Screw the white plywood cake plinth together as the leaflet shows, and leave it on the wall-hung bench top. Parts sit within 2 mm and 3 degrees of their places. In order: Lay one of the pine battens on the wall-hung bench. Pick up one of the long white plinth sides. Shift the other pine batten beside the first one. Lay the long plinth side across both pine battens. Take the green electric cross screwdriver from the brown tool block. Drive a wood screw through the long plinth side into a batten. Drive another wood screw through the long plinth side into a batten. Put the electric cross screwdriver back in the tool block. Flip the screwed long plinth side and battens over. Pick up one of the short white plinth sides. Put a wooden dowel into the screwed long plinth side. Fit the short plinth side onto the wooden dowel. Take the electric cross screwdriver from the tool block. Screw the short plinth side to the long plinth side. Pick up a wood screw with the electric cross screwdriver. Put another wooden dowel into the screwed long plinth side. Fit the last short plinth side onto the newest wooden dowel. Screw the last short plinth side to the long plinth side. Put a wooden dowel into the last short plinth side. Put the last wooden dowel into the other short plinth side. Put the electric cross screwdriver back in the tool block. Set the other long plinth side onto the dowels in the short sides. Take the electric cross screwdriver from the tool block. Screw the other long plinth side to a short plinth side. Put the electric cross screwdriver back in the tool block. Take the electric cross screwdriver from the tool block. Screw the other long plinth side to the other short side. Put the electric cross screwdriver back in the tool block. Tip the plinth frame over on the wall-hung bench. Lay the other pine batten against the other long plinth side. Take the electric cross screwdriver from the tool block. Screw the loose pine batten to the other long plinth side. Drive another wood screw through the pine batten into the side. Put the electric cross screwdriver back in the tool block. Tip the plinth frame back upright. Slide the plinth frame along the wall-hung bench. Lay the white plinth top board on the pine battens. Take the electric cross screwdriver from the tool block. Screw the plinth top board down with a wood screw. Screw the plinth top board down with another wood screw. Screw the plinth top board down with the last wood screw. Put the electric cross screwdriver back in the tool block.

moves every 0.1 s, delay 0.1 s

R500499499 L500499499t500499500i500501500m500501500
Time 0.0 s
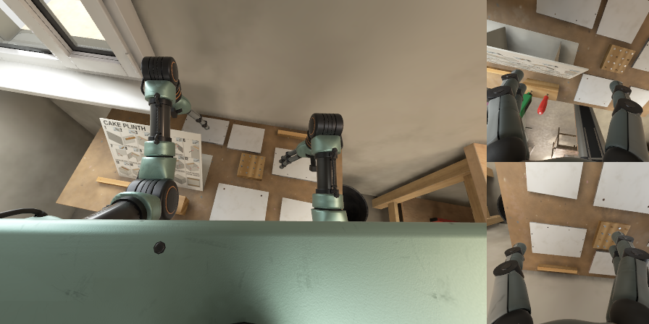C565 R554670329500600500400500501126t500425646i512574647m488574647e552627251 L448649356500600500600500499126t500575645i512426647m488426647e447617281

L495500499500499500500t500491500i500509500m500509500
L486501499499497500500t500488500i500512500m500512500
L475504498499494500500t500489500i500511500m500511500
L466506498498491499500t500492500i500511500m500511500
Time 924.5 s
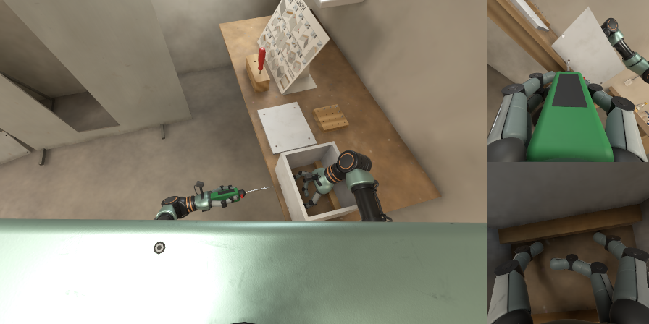C565 R553689307451587488487506599045t500453645i512546646m488483619e581625235 L491690305597500523516429431035t500527645i512475646m488475646e436628243

R496502498
hold
R498499499
hold
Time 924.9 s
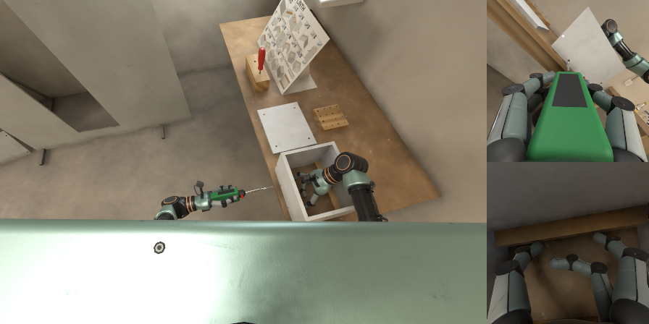C565 R552690306452587488486506599045t500453645i512546646m488483619e580625235 L491690305597500523516429431035t500527645i512475646m488475646e436628243

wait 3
Lt500458478i500536482m500536483
L500499499
L502499499500499500500
L504498498
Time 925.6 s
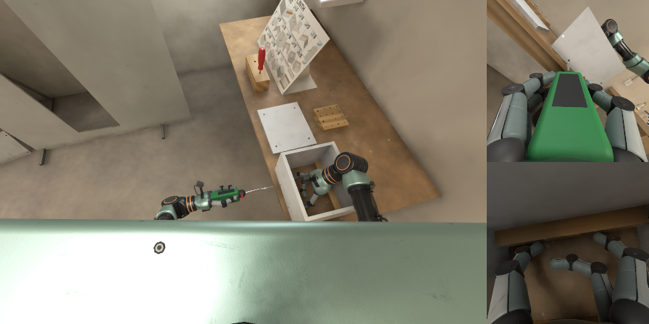C565 R552690306452587488486506599045t500453645i512546646m488483619e579625235 L491690305597500523516429431035t500527645i512475646m488475646e436628243

L506497498
L507497498500499500500
L506498499
L505499499
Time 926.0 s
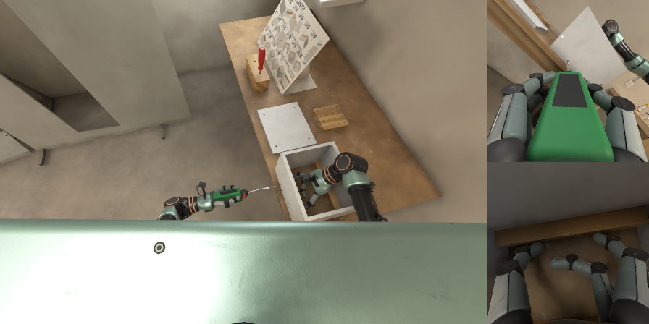C565 R552690306452587488486506599044t500453645i512546646m488483619e579625235 L493690305597500524517429431035t500527645i512475646m488475646e438628241

L503499500
L502499500
hold
hold
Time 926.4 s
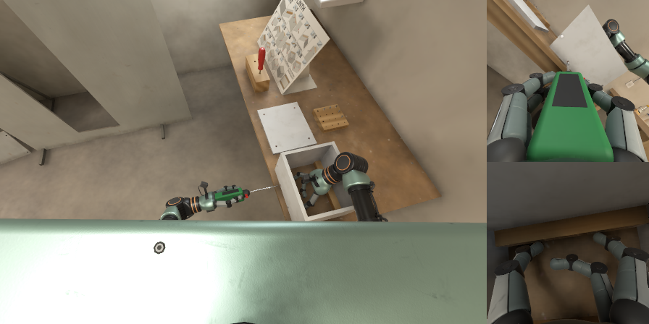C565 R552690306452587488486506599044t500453645i512546646m488483619e579625235 L495690305597500524517429432035t500527645i512475646m488475646e439628241

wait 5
L501499499
L502499500500501501500
L504499501
L504499501
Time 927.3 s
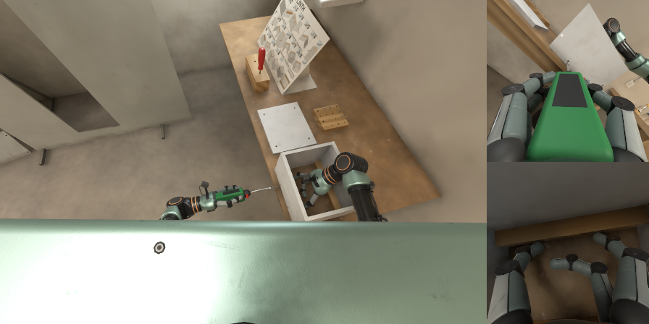C565 R552690306452587488486506599044t500453645i512546646m488483619e579625235 L496690306597501523517429431035t500527645i512475646m488475646e439628241

L504499500
L504499500
L505499500
L505499500
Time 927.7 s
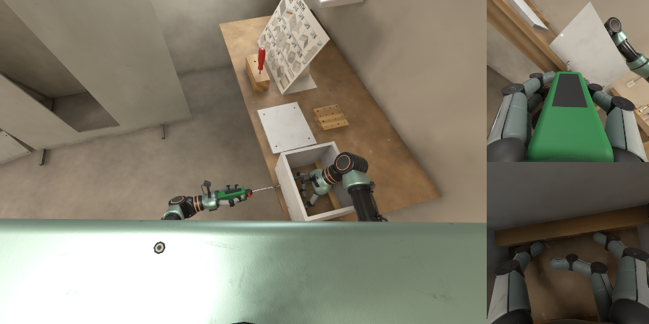C565 R552690306452587488486506599044t500453645i512546646m488483619e579625235 L498690306597501523517429431035t500527645i512475646m488475646e440628242

L504499501
L503499501
L504498500
L504498500
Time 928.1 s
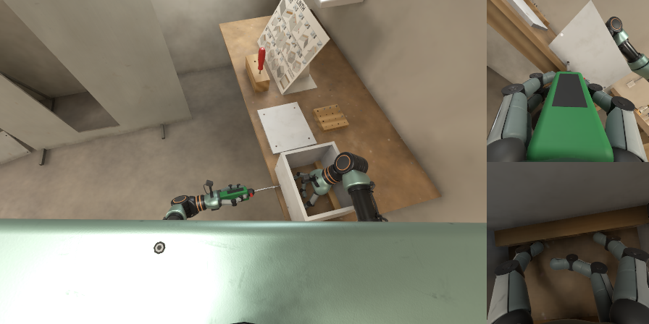C565 R552690306452587488486506599044t500453645i512546646m488483619e579625235 L500690307597501523517429431035t500527645i512475646m488475646e441628242

L504499500
L504499501
L504499501
L504499500
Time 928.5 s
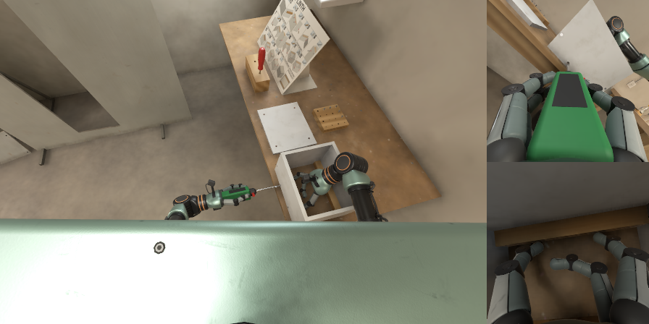C565 R552690306452587488487506599044t500453645i512546646m488483619e580625235 L501690307597501523517429431035t500527645i512475646m488475646e442628243

hold
hold
hold
hold
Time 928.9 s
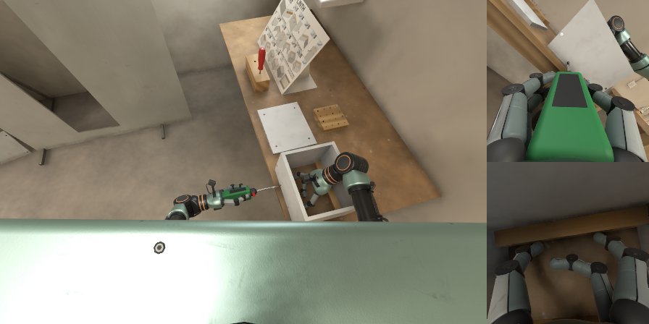C565 R553690306452587488487506599044t500453645i512546646m488483619e580625235 L502690307597501523517429431035t500527645i512475646m488475646e443628243

L502498500
hold
hold
hold
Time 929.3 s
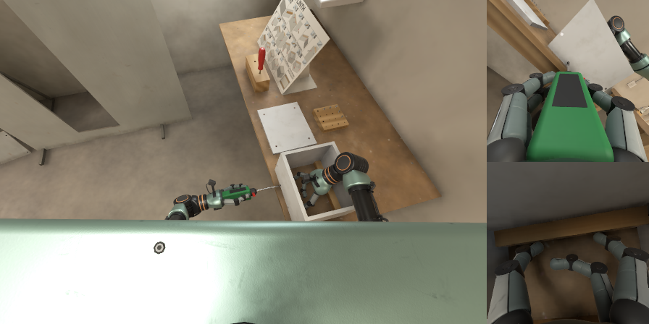C565 R553690306452587488487506599044t500453645i512546646m488483619e580625235 L502690307597501523517429431035t500527645i512475646m488475646e443628243

hold
hold
hold
hold
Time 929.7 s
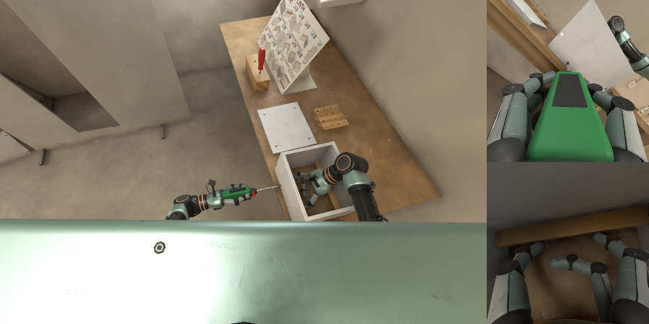C565 R553690306452587488487506599044t500453645i512546646m488483619e580625235 L502690307597501523517429431035t500527645i512475646m488475646e443628243

hold
hold
hold
hold
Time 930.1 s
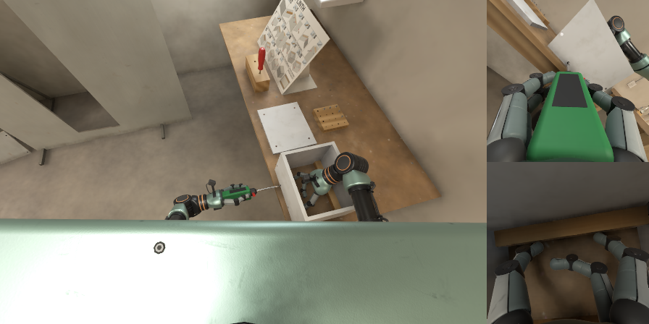C565 R553690306452587488487506599044t500453645i512546646m488483619e580625235 L502690307597501523517429431035t500527645i512475646m488475646e443628243

hold
hold
hold
hold
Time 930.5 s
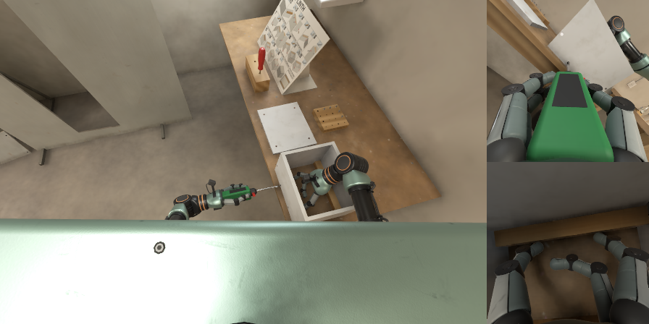C565 R553690306452587488487506599044t500453645i512546646m488483619e580625235 L502690307597501523517429431035t500527645i512475646m488475646e443628243

hold
hold
hold
hold
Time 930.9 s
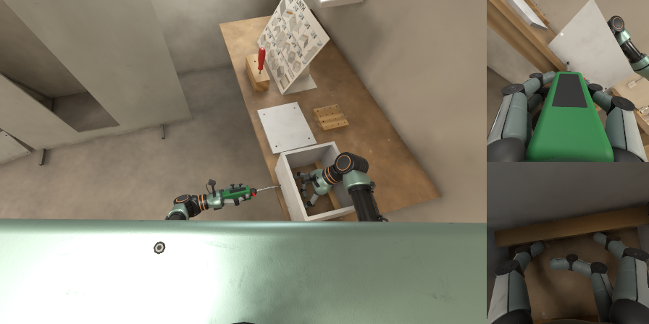C565 R553690306452587489487506599044t500453645i512546646m488483619e580625235 L502690307597501523517429431035t500527645i512475646m488475646e443628243

L504498500
L505498500
L506498501
L506498501
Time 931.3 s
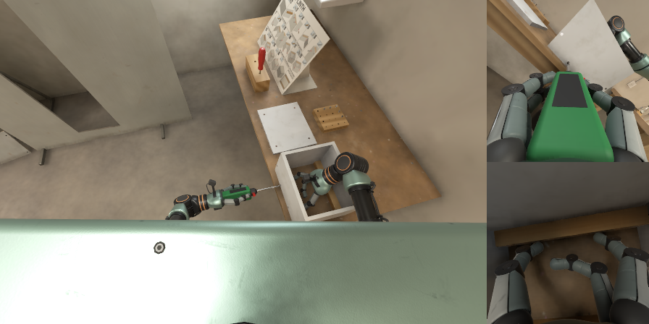C565 R553690307452587489487506599044t500453645i512546646m488483619e580625235 L502690307597501523517429431035t500527645i512475646m488475646e443628243

hold
L507498500
hold
hold
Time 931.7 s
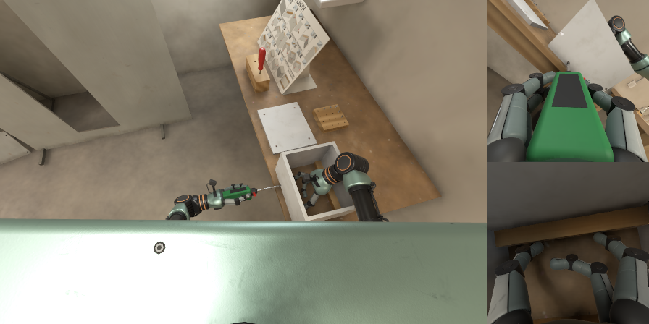C565 R553690307452587489488506599045t500453645i512546646m488483619e580625235 L502690307597501523517429431035t500527645i512475646m488475646e443628243

L507497501
hold
hold
hold
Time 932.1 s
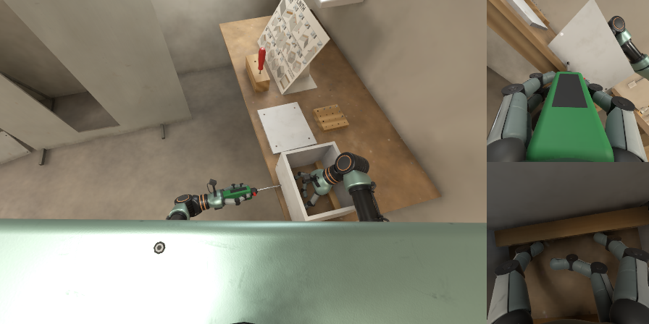C565 R553690307452587489488506599045t500453645i512547646m488483619e580625235 L503690307597501523517429432035t500527645i512475646m488475646e443628243

L507498500
hold
hold
hold
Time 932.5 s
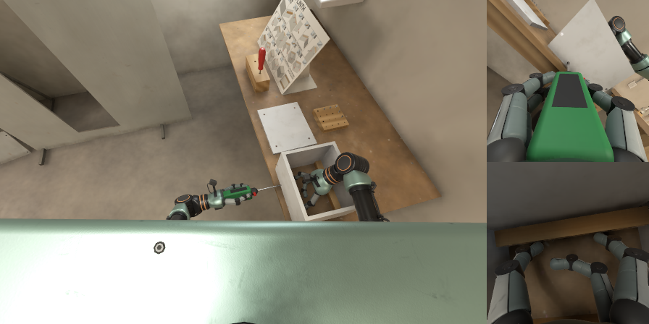C565 R553690307452587489488506599045t500453645i512547646m488483619e580625235 L503690307597501524517429432035t500527645i512475646m488475646e443628243

hold
hold
hold
L507498500
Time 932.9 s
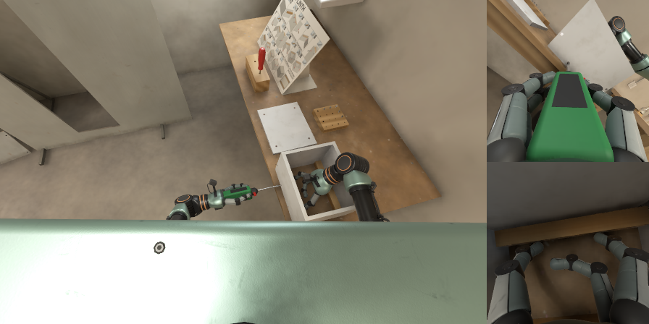C565 R553690307452587489488506599045t500453645i512547646m488483619e580625235 L503690307597501524517429432035t500527645i512475646m488475646e443628243

L508498500
L508497501
Lt500457475i500534485m500534485
hold
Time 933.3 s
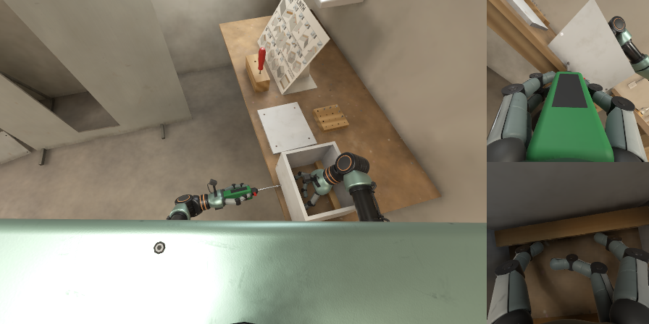C565 R553690307453587489489506599045t500453645i512547646m488483619e581625235 L503690308597501524517429432035t500527645i512475646m488475646e443628243

L508498500
hold
hold
hold
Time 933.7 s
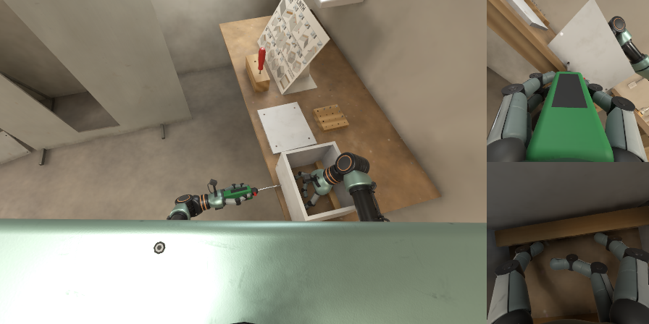C565 R554690307453587489489506599045t500453645i512547646m488483619e581625235 L503690308597501524517429432035t500527645i512475646m488475646e444628244

L508497501
hold
hold
R494499498 L508498500
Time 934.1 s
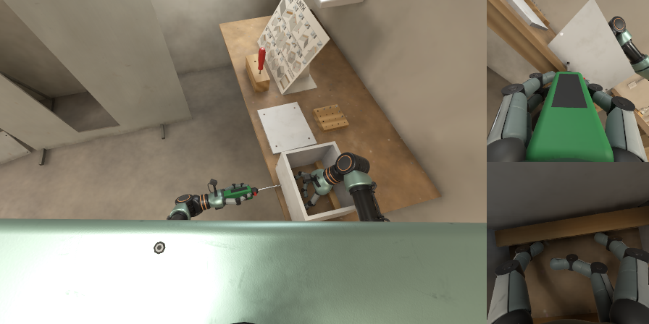C565 R554690307453587489489506599045t500453645i512547646m488483619e581625235 L503690308597501524517429432035t500527645i512475646m488475646e443628244

hold
hold
hold
hold
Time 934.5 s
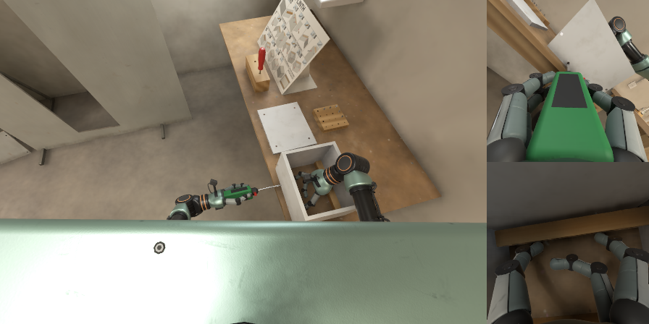C565 R554690307453587489489506599045t500453645i512548646m488483619e581625234 L503690308597501524517429432035t500527645i512475646m488475646e444628244

hold
hold
L509498501
hold
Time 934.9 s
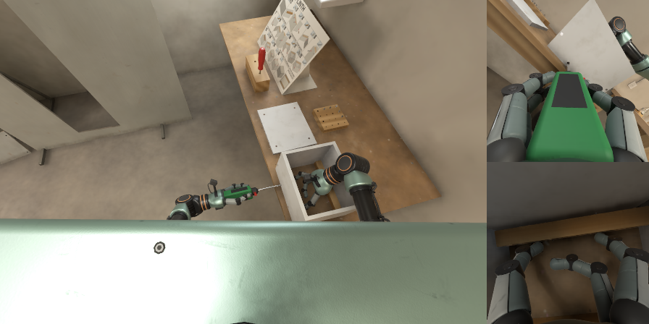C565 R554690307453587489489506599045t500453645i512548646m488483619e581625234 L503690308597501524517429432035t500527645i512475646m488475646e444628244

hold
L509497501
hold
hold
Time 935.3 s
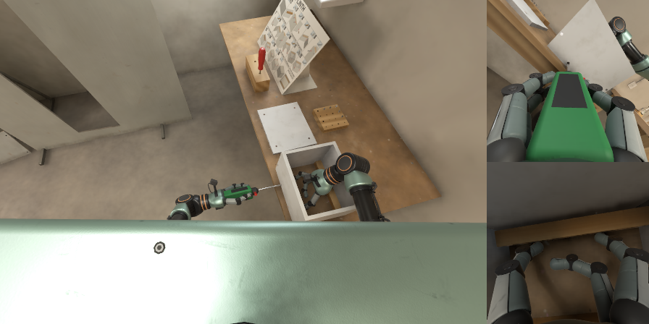C565 R554690307453587489489506599045t500453645i512548646m488483619e581625234 L503690308597501524517429432035t500527645i512475646m488475646e444628244

L510498500
hold
hold
hold
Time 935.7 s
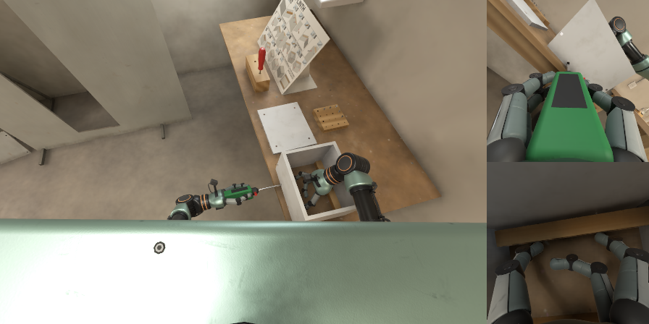C565 R554690307453588490489506599045t500453645i512548646m488483619e581625234 L504690308597501524517429432035t500527645i512475646m488475646e444628244

hold
L509497501
hold
hold
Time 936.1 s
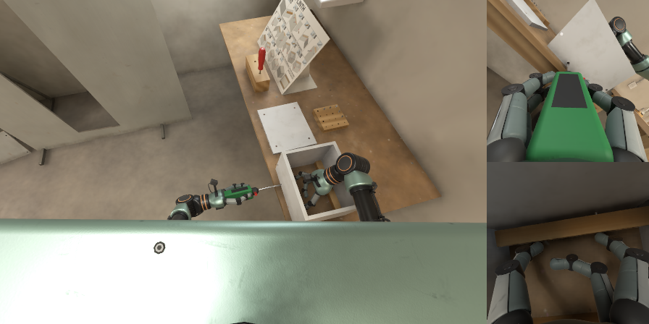C565 R554690307453588490490506599046t500453645i512548646m488483619e581625234 L504690308597501524517429432035t500527645i512475646m488475646e444628244

hold
hold
hold
L511498501
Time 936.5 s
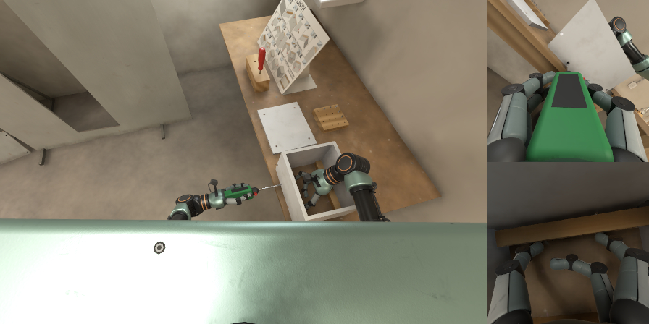C565 R554690307453588490490506599046t500453645i512548646m488483619e581625234 L504690308597501524517429432035t500527645i512475646m488475646e444628244

L513498501
L514497502
L515497502
hold
